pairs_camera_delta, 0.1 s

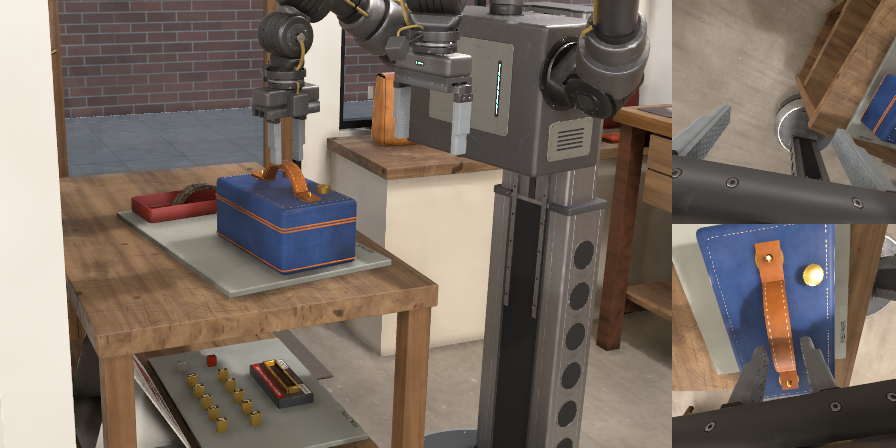R -86 -120 1707, 0 95 32, 79 -19 58, 35. L 132 -122 1381, -2 95 30, -59 -26 77, 110. Base. Camera 586, 2 -95 -30

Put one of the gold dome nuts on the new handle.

R: position x=+30 y=-5 z=-13 rotation rx=-0.7 ry=-17.5 rz=-4.5 | L: position x=+1 y=+0 z=+0 rotation rx=+0.0 ry=+0.0 rz=+0.1 | base forward=+0 left=+0 turn_left=+0.0
